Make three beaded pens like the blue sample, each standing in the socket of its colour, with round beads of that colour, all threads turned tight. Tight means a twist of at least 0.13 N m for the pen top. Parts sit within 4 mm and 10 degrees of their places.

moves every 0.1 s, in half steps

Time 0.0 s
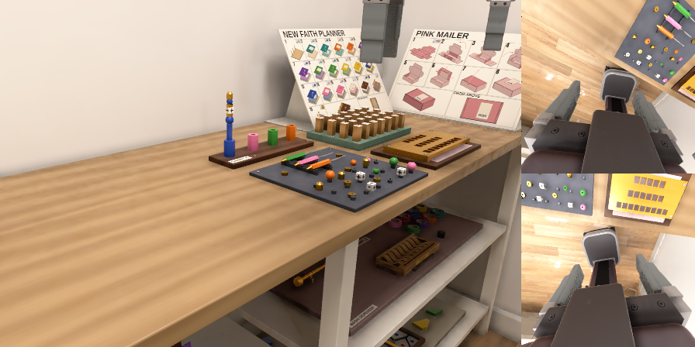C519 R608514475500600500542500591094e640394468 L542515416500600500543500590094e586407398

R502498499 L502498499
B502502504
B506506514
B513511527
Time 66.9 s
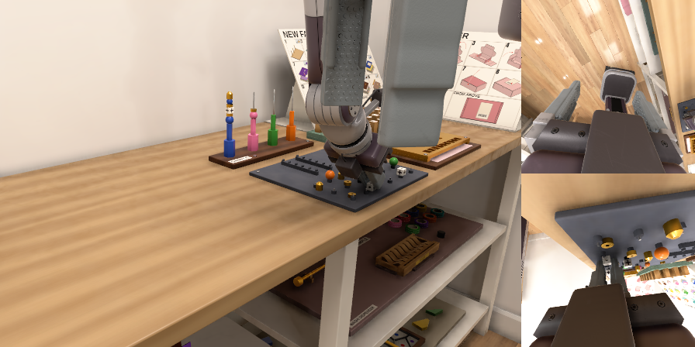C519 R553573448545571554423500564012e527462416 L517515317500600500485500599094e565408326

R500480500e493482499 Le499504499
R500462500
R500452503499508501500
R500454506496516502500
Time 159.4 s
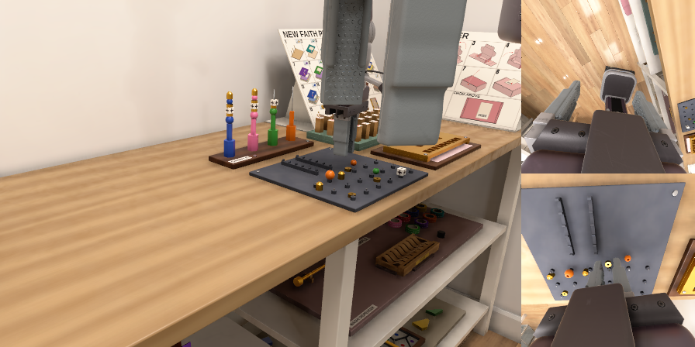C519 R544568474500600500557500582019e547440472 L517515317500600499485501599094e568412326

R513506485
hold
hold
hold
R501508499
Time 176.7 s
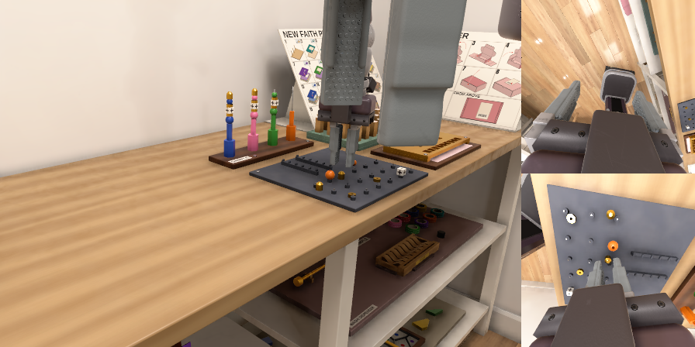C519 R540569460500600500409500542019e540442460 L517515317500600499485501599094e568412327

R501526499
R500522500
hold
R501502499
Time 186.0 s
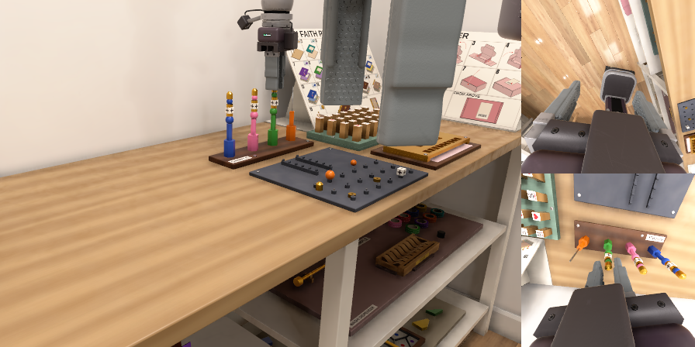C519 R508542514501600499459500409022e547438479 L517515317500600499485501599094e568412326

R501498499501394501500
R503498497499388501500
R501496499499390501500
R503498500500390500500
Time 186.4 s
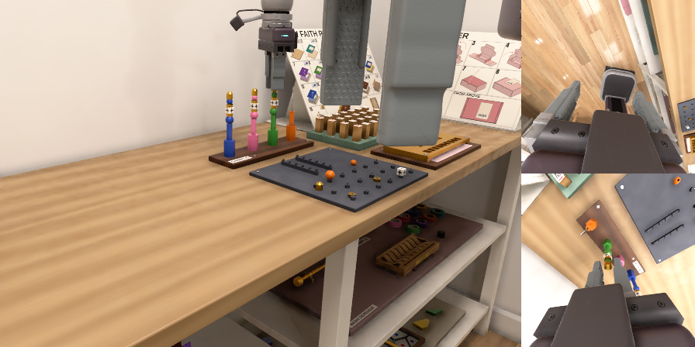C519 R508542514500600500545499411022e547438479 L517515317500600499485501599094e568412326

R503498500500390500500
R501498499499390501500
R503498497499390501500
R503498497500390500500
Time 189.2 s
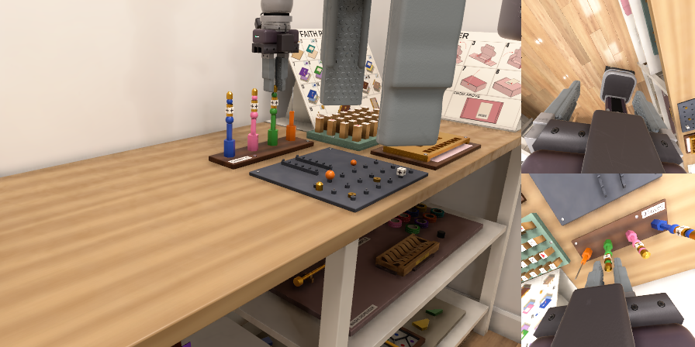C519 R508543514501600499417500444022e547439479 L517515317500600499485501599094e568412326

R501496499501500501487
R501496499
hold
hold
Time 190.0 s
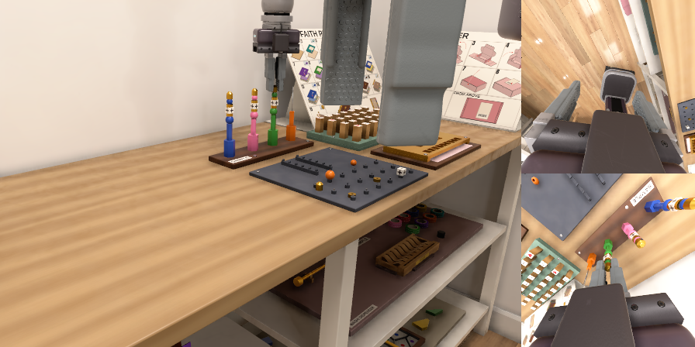C519 R508543514500600500401500485012e547439479 L517515317500600499485501599094e568412326

R501498499500610500500
R503498497501610499500
R503498497501610499500
R501498499500610500500
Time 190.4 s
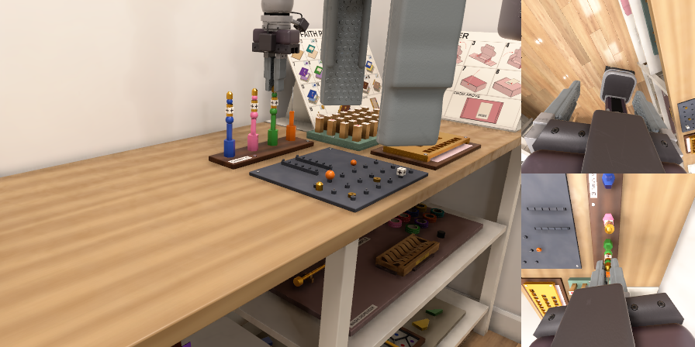C519 R508543514500600500422500562012e547439479 L517515317500600499485501599094e568412326

R501498499500610500500
R504498498500610500500
R503498497500610500500
R503498497500610500500
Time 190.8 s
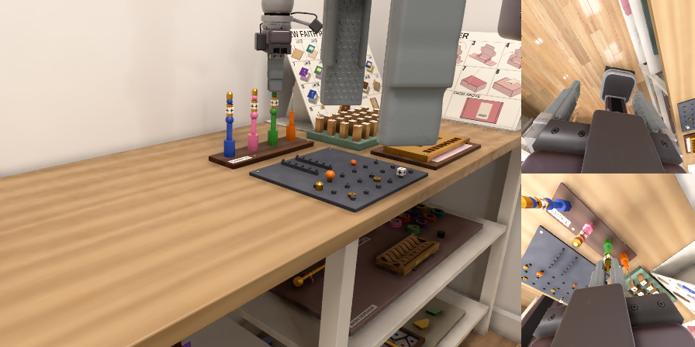C519 R508543514500600500493500600012e547439479 L517515317500600499485501599094e568412326

R501498499500610500500
R501498499500610500500
R503498497500610500500
R503496497500610500500
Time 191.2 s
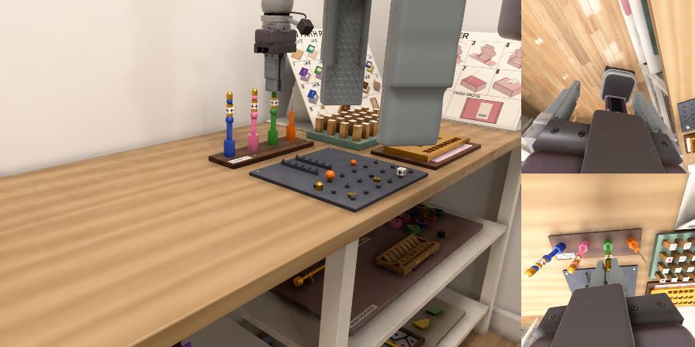C519 R508543514500600500568500573012e547439479 L517515317500600499485501599094e568412326

R504496498500610500500
R503496500500610500500
R501496499500610500500
R501496499500610500500
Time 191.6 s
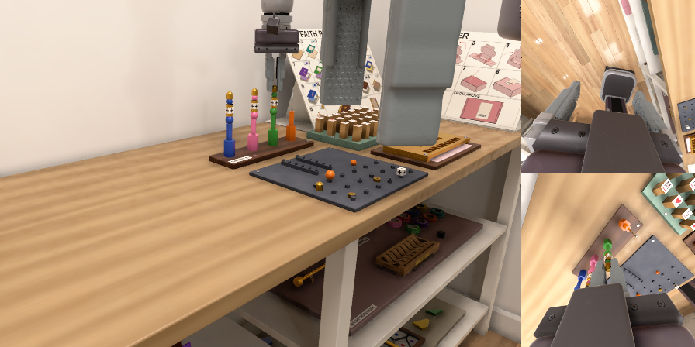C519 R508543514500600500600500499012e547439479 L517515317500600499485501599094e568412326

R501496499501610499500
R503496500501612499500
R503498497500612500500
R503498497501610501500
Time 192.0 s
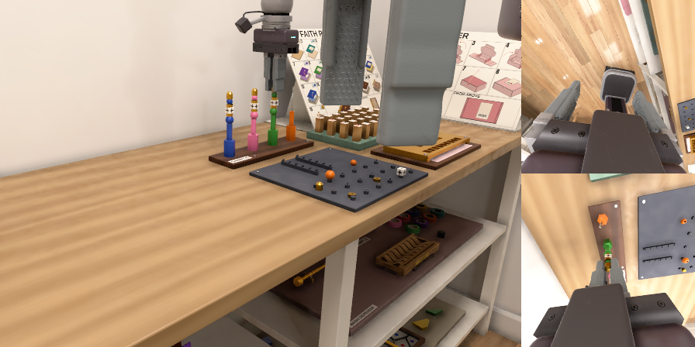C519 R508543514500600499567499425012e547439479 L517515317500600499485501599094e568412326

R504496498501608499500
R503496500501610499500
R501496499500610500500
R501496499501610501500
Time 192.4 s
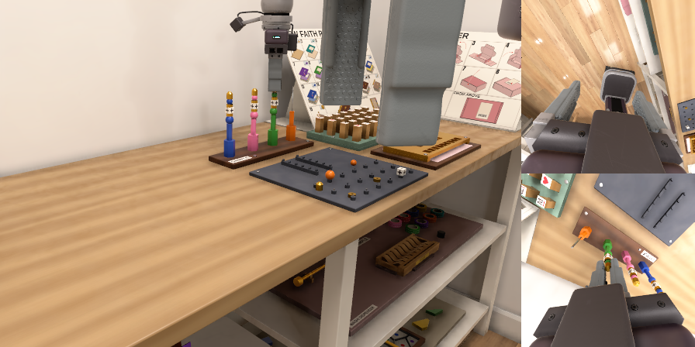C519 R508543514500600499490499400012e547439479 L517515317500600499485501599094e568412326

R501496499503602500500
R503496497501566499500
hold
hold
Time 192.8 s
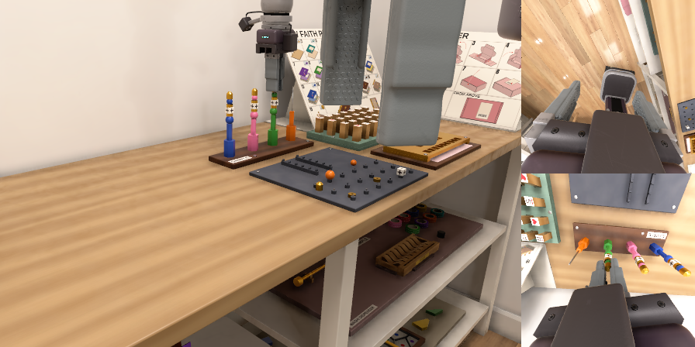C519 R508543514501600500453500412012e547439479 L517515317500600499485501599094e568412326

hold
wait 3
Re497492503
hold
hold
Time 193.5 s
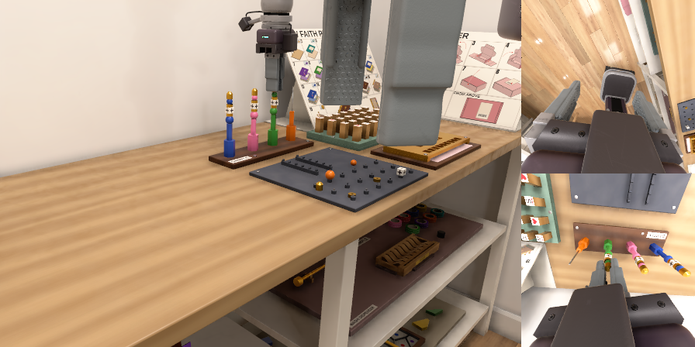C519 R508543514501600500453500412012e547439479 L517515317500600499485501599094e568412326

hold
R504498498500500500510
hold
hold
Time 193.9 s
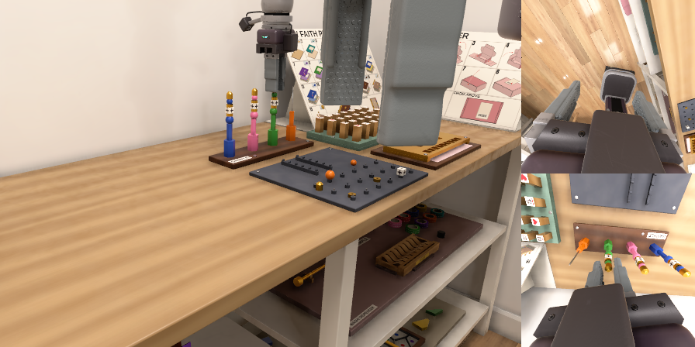C519 R508543514501600500453500412022e547439479 L517515317500600499485501599094e568412326

hold
R501496499499476501500
R501496499499432501500
R501496499501400501500
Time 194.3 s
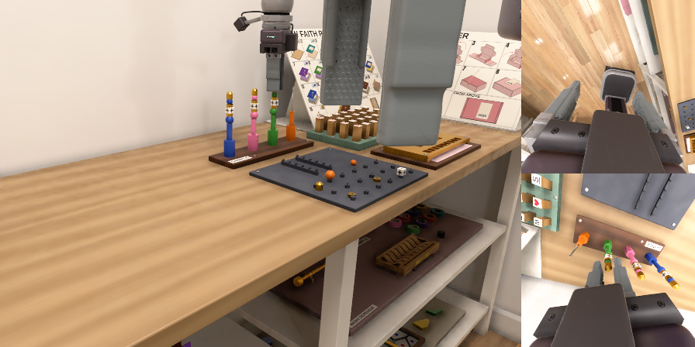C519 R508543514500600499485500401022e547439479 L517515317500600499485501599094e568412326

R503498497501390501500
R503498497500390500500
R503498497499390499500
R501498499497390500500
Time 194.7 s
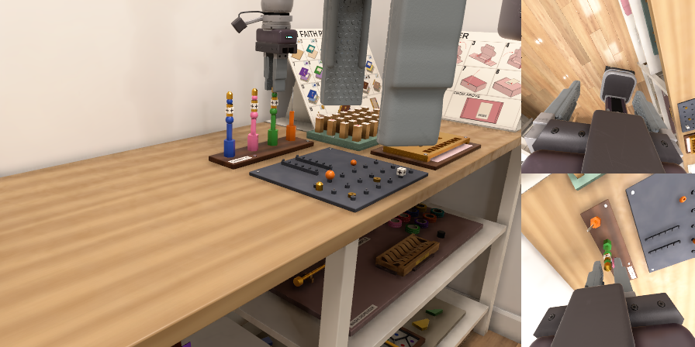C519 R508543513501600500554500416022e547439479 L517515317500600499485501599094e568412326

R503498500499390501500
R503496500499388501500
R503496497500388500500
R503498497500390500500
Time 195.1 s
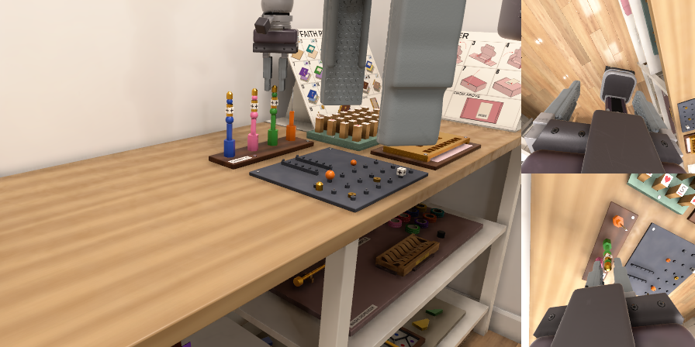C519 R508543513501600500599499483022e547439479 L517515317500600499485501599094e568412326

R501498499499390501500
R501496499499390501500
R503498500500390500500
R504498498500390500500
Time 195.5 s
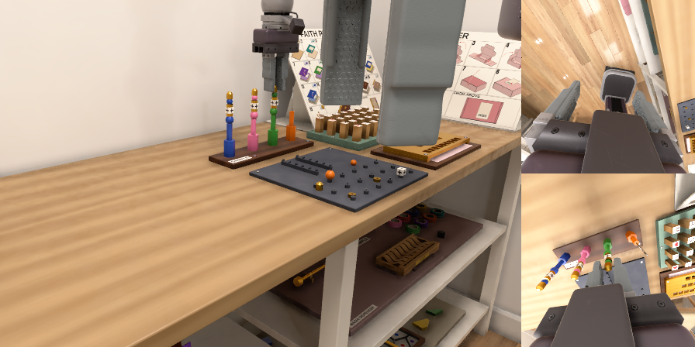C519 R508543514501600500572500569022e547439479 L517515317500600499485501599094e568412326

R503498497500392500500
R503496497499390501500
R501496499499390501500
R503498500500388500500
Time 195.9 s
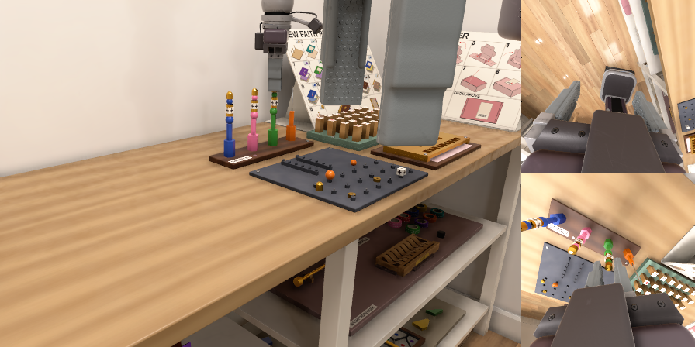C519 R508543514500600499499501600022e547439479 L517515317500600499485501599094e568412326

R503498500500390500500
R503498497500390500500
R503496497500390500500
R501496499499390501500
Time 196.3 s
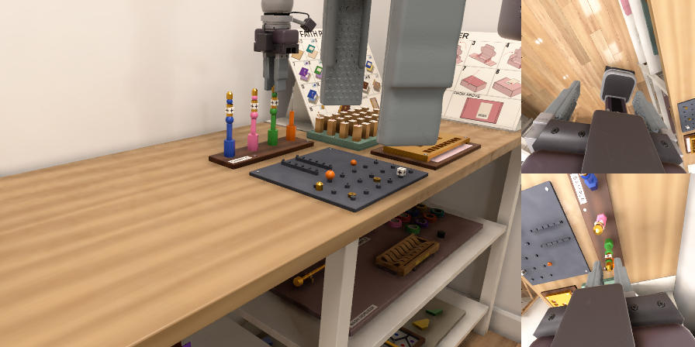C519 R508543513501600500425501566022e547439479 L517515317500600499485501599094e568412326

R501496499499388501500
R501498499501390501500
R501498499501390501500
R501496499499388501500
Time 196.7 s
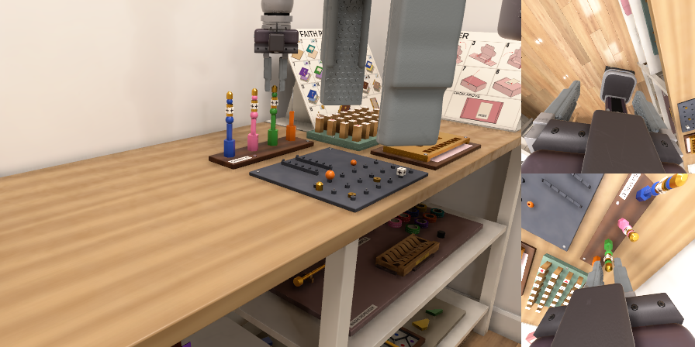C519 R508543513500600500401500489022e547439479 L517515317500600499485501599094e568412326

R503496500499392501500
R503498500500416500500
R503498497500460500500
hold
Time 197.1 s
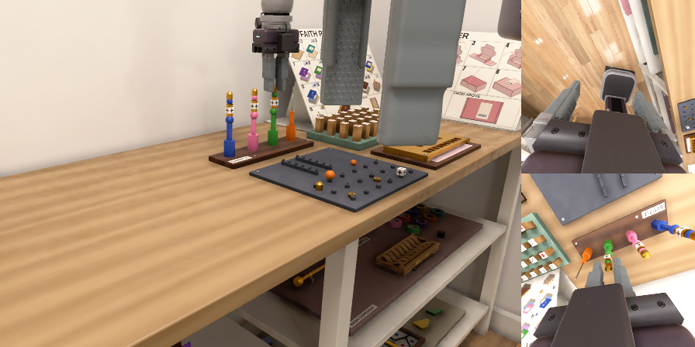C519 R508543513501600499418500443022e547439479 L517515317500600499485501599094e568412326

hold
hold
R503496500500500500487
hold
hold
